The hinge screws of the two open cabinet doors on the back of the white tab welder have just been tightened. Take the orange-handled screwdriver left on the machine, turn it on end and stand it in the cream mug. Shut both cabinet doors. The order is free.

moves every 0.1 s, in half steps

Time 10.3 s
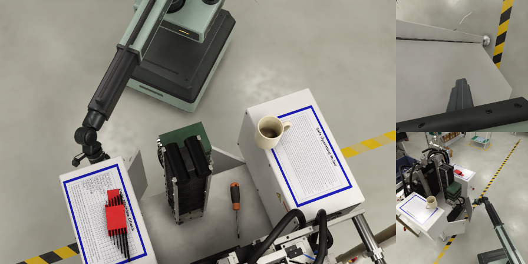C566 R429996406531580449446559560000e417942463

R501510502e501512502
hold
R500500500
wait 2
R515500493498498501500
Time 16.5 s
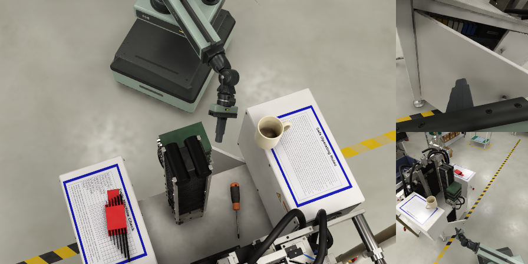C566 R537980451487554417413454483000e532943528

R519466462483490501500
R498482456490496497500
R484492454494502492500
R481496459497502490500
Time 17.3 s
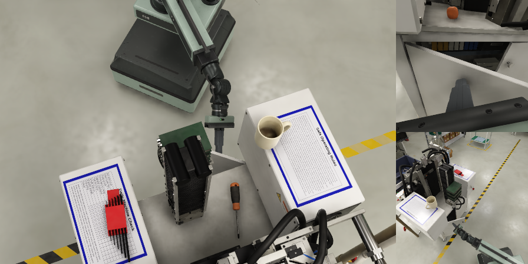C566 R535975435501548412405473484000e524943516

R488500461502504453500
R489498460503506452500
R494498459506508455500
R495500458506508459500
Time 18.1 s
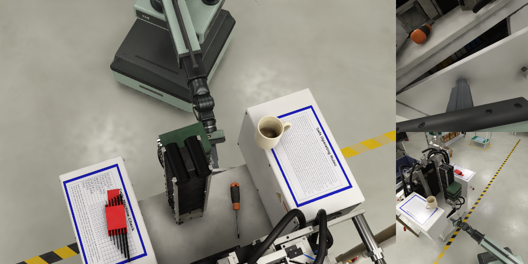C566 R533975418520547414404528493000e512943500

R502500480503502490500
R504500482502502493500
R504498482501500494500
R502498480
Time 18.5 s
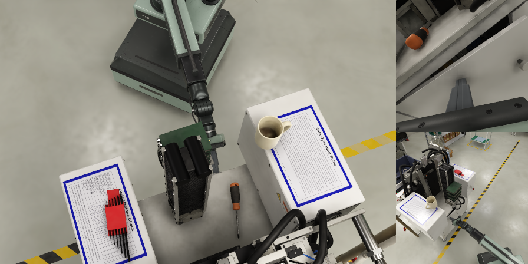C566 R534975414522548415406534495000e512943495

R504500479
R505500481
R506500482
R506500485
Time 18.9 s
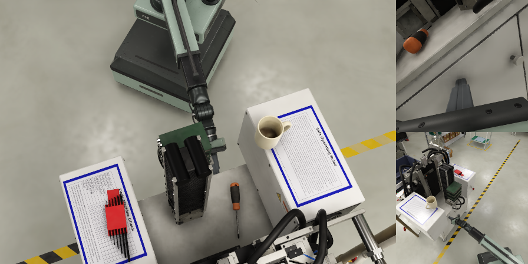C566 R535975410522548415406534494000e513943491

R504500492
hold
hold
R500514503506500501516
R495530516512500503533
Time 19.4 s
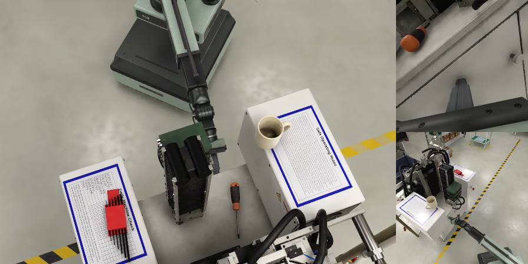C566 R534977410522550417406534496000e513943491

R488544537522500506500
R483554554528502506540
R485546549525502506517
R490534536516500505500
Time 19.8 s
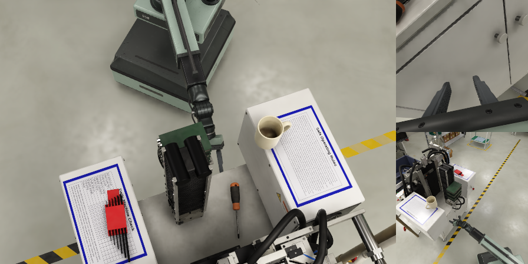C566 R531987420519565426405530502050e512943493

R495518519510500503500
R498508507
hold
hold
hold
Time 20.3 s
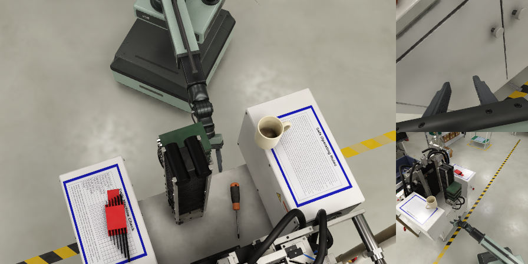C566 R531988422519567428404529503050e512943494

R500496500
R500486500e500486500
R500472500e500474500
R500462500e500462500
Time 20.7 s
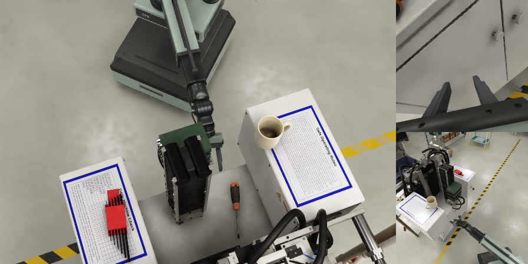C566 R531984422519567428404529502050e512940494

R500454500e498458501
R500446500e498456504
R500440500e498456507
R500446500e498456504
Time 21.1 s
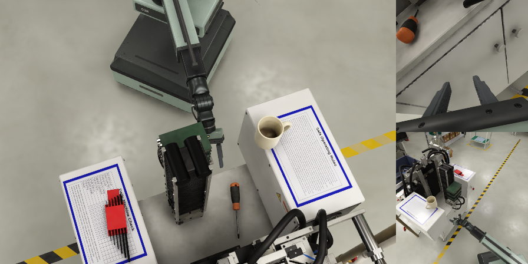C566 R531975422519565427405530502050e511931495

R500450500e498456501
R500450500e500456500
R500450500e498456501
R500448500e500456503
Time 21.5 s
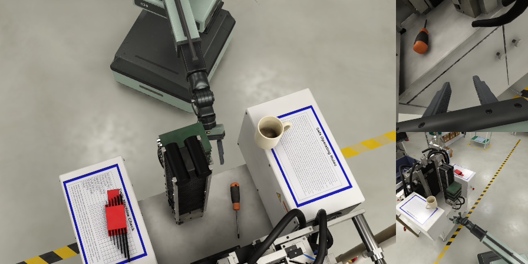C566 R531963422519565427405530502050e511921495

R500448500e498456501
R500450500e500456500
R500450500e498456501
R500450500e500456500
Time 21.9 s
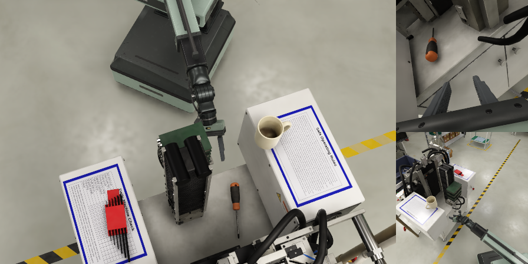C566 R531955422519565427405530502050e511911495

R500450500e500456500
R500450500e498456501
R500450500e498456501
R500450500e498456501
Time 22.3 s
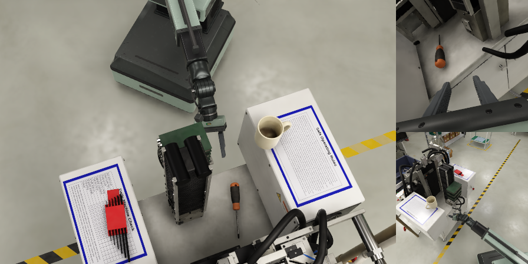C566 R531943422519566427405530502050e511901495

R500452500e500456500
R500460500e500456497
R500470500e501464494
R500482500e500480497
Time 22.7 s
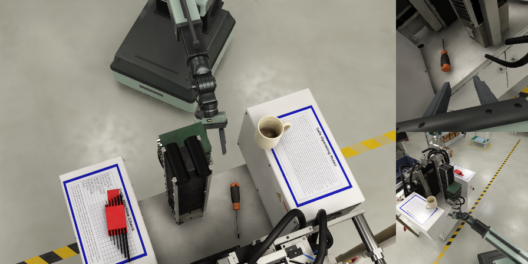C566 R531936422519567428404529502050e512891494

hold
hold
R506498488498494507500
R512496473494490515500
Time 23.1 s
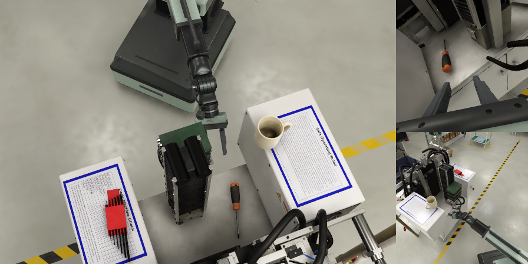C566 R532935420518567428403526499050e512891493

R517494454492484522500
R523492442491482527500
R526494432491484527500
R525496428493488521500
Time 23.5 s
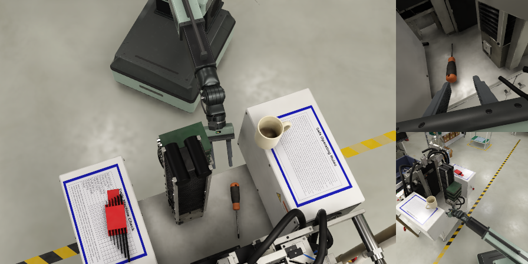C566 R537934407515565426401507487050e518891483

R523498426497492512500
R526502426501496507500
R527504428502500503500
R527508431504500499500
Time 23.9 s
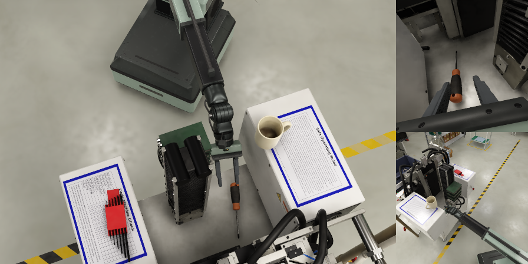C566 R542935391513567427401503484050e525891466

R528510438508500497500
R527514446511502494500
R522512463509502495500
R514508479506500495500
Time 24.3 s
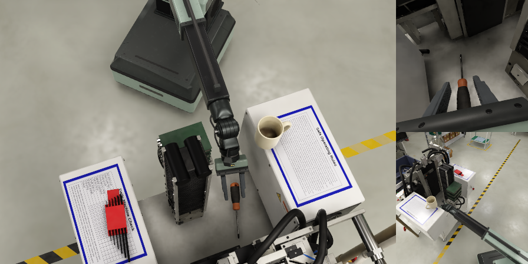C566 R548938381515571431401507485050e529891451

R507504492
hold
hold
hold
R501512507508504497500
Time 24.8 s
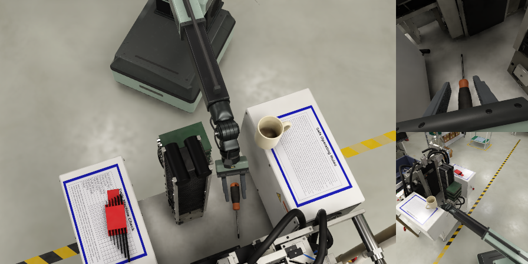C566 R548939380516572432401508486050e529891450

R501524514518508494500
R502536519525510493500
R503540520531508494500
R504538515529506498500
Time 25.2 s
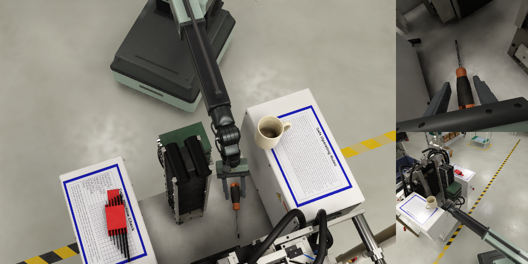C566 R549946384516583446401515494050e530891445

R503532508527504502494
R504524505521502504500
R501518502515500503488
R501510502510500503500
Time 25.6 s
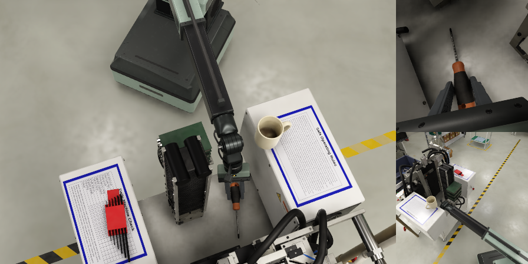C566 R549951385513590458401513497038e532891438

R500506500
R500502500501500502500
R500500500501500502462
hold
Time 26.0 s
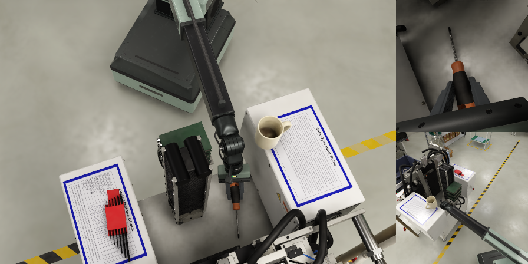C566 R549951385512590459401512498033e533891436

R502500499
hold
hold
R500494503495500496500
R498486501486500495500
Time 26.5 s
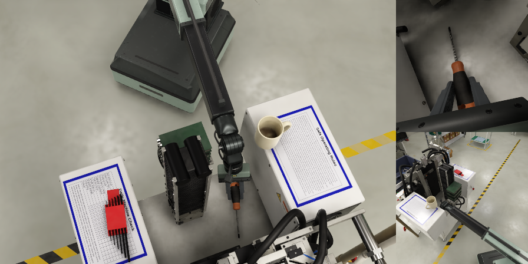C566 R549951385513589456401513497033e533891437

R498472484478498494500
R502460463471496495500
R507450441464494495500
R513446429462492497500
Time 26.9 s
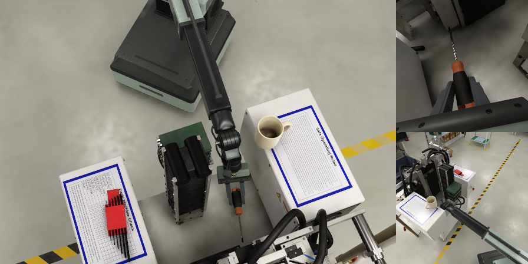C566 R550942376518577439402515491033e531891441

R511452436470494498500
R507462454476496498500
R504478476
R502490493494498499500
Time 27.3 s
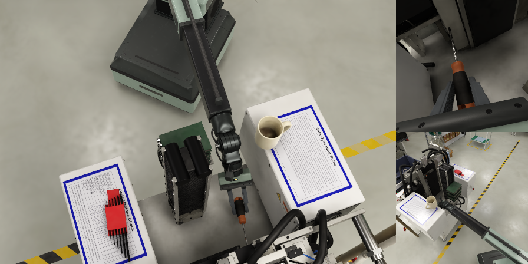C566 R552936367520568429402514486033e531891439

hold
hold
hold
R500496500
R500490500
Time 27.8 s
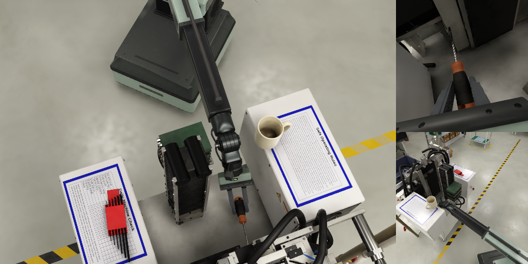C566 R552935367521567429402514485033e530890439

R500482500e500484500
R498476501e500476500
R498468501e500470500
R500462500e500464500
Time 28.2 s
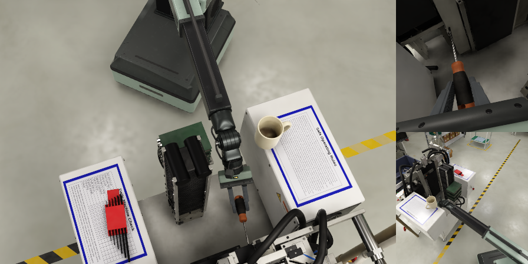C566 R552930367521567429402514485033e530886439

R500456500e501460502
R500450500e500458503
R500444500e499456506
R500442500e499456506
